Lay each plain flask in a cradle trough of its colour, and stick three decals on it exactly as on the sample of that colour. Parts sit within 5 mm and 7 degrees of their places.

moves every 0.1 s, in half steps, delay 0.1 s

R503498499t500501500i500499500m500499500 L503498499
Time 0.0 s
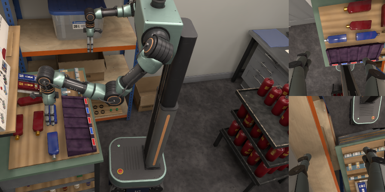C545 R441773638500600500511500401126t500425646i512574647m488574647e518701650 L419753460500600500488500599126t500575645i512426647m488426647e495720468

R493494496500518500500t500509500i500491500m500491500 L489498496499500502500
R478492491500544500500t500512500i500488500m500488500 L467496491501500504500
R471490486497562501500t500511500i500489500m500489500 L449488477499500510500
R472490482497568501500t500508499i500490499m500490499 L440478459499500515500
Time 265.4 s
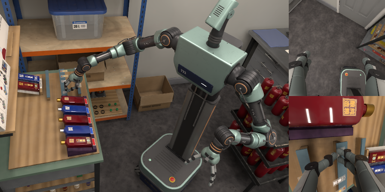C545 R415813560455588487415453474000t500493645i512507646m488507646e512740597 L605777403470590468427500568126t500575645i512426647m488426647e693752446

R496450499
R498450499
R500466500
R502486501
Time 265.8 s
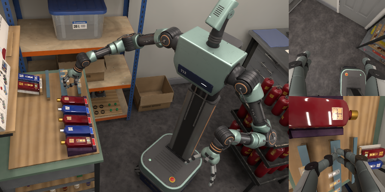C545 R414803559455588487415453474000t500493645i512506646m488507646e510734601 L605777403470590468427500568126t500575645i512426647m488426647e693752446

hold
hold
R507476492499500502500
R513452479498500506500
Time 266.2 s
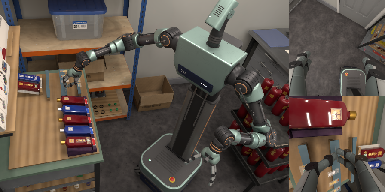C545 R414803559455588487415453475000t500493645i512506646m488507646e510733601 L605777403471590468427500568126t500575645i512426647m488426647e693752446

R523440455497500508500
R535444434497500509500
R541454415496500513500
R547468402495500515500
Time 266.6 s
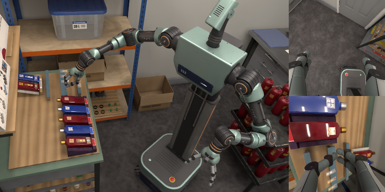C545 R418792551451586485418449475000t500493645i512506646m488507646e510728606 L605777403470590468427500568126t500575645i512426647m488426647e693752446

R549480396495500515500
R550486394496500518500
R547492397496500518500
R549498396494500517500
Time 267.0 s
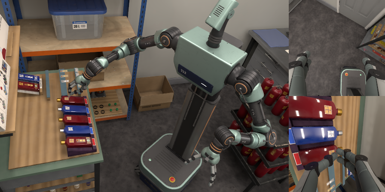C545 R429787527440578482425438477000t500493645i512506646m488507646e514740600 L605777403471590468427500568126t500575645i512426647m488426647e692753446

R549502396494500519500
R547506397494500519500
R547512396494500517500
R544518399497500516500
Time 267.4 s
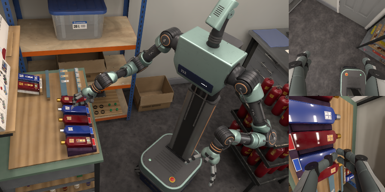C545 R439788504431569479434428481000t500493645i512506646m488507646e527760580 L605777403471590468427500568126t500575645i512426647m488426647e692753446

R540526404497500514500
R536532411496500511500
R526538428497500509500
R514536450497500508500
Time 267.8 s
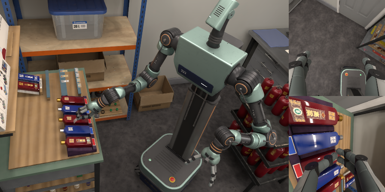C545 R447794484425562478440422483000t500493645i512506646m488507646e543769557 L605777402470590468427500568126t500575645i512426647m488426647e693752446

R506524477
hold
hold
hold
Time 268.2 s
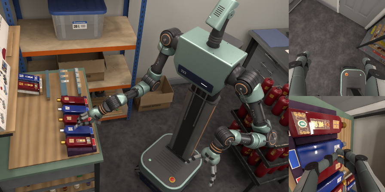C545 R448798479423560478442420483000t500493645i512506646m488507646e547769550 L605777402470590468427500568126t500575645i512426647m488426647e693752446

hold
R501498503
R501498504
hold
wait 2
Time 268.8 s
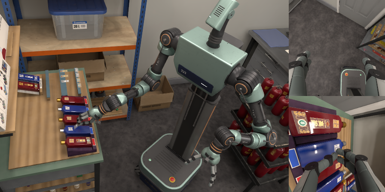C545 R448798480423560478442420483000t500493645i512506646m488507646e547769551 L605777402470590468427500568126t500575645i512426647m488426647e693752446

R497510501501500498500
R494522500503500492500
R496522501504500482500
R499514502508500471500
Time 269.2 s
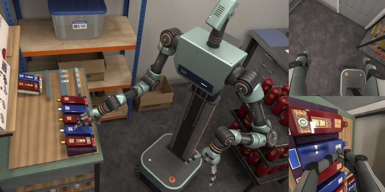C545 R447801480425562478441422482000t500493645i512506646m488507646e546769550 L605777402470590468427500568126t500575645i512426647m488426647e693752446

R504510501509500467500
R504506501509500465500
R501506503509500465500
R499506502509500465500
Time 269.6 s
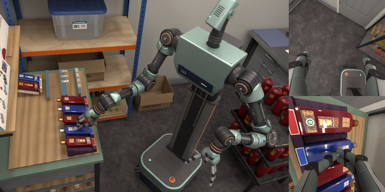C545 R448804480440578483425438478000t500493645i512506646m488507646e538766547 L605777402470590468427500568126t500575645i512426647m488426647e693752446

R499508502509500467500
R498506499509500465500
R497508501509500465500
R496508501509500465500
